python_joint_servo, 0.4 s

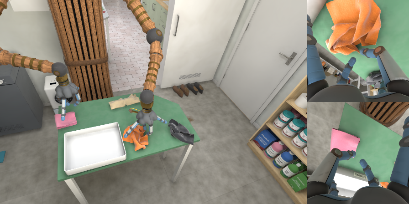R joints 60 53 -127 113 41 -78 2, 441 -152 965, 0 0 -100, 34 94 0, 24, tips 0 -22 179, 146 0 158, 0 22 179, -144 0 160. L joints 41 52 -98 61 52 -60 39, 752 290 904, 13 1 -99, -98 -12 -14, 26, tips 0 23 179, 146 0 157, 0 -22 179, -146 0 157. Torso joints 674. Base. Camera 1378 15 1860, -64 30 -70, 34 94 9
right.servo_j([1.039, 0.932, -2.212, 1.976, 0.712, -1.359, 0.029])
right.gripper.move(0.024)
right.move_thumb(0.000, -0.022, 0.179)
right.move_index(0.146, 0.000, 0.158)
right.move_middle(0.000, 0.022, 0.179)
right.move_ring(-0.144, 0.000, 0.160)
left.servo_j([0.716, 0.902, -1.707, 1.065, 0.915, -1.053, 0.673])
left.gripper.move(0.026)
left.move_thumb(0.000, 0.023, 0.179)
left.move_index(0.146, 0.000, 0.157)
left.move_middle(0.000, -0.022, 0.179)
left.move_ring(-0.146, 0.000, 0.157)
torso.move(0.674)
base.move(0.000, 0.000, 0.000)

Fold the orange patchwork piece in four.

right.move_index(0.146, 0.000, 0.157)
right.move_middle(0.000, 0.023, 0.179)
right.move_ring(-0.147, 0.000, 0.156)
left.servo_j([0.664, 0.879, -1.683, 0.971, 0.911, -1.010, 0.666])
left.move_index(0.147, 0.000, 0.158)
left.move_middle(0.000, -0.023, 0.179)
left.move_ring(-0.146, 0.000, 0.158)
